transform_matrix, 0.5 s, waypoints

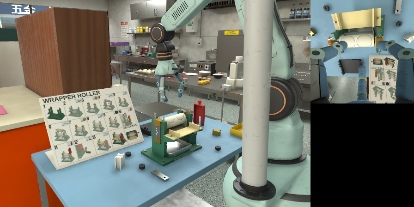R 398 30 270, -6 -10 -99, 57 82 -12, 68, tips 0 -42 147, 36 21 147, -36 21 146. Base. Camera -286 672 501, 74 -61 -27, -64 -77 0
matrix: -0.822 0.566 -0.058 0.398 0.569 0.816 -0.102 0.030 -0.011 -0.117 -0.993 0.270; gripper: 0.068; thumb: 0.000 -0.042 0.147; index: 0.036 0.021 0.147; middle: -0.036 0.021 0.146
base: 0.000 0.000 0.000

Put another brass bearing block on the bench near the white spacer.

matrix: -0.953 0.302 -0.021 0.399 0.303 0.950 -0.082 0.091 -0.004 -0.084 -0.996 0.219; middle: -0.037 0.021 0.146
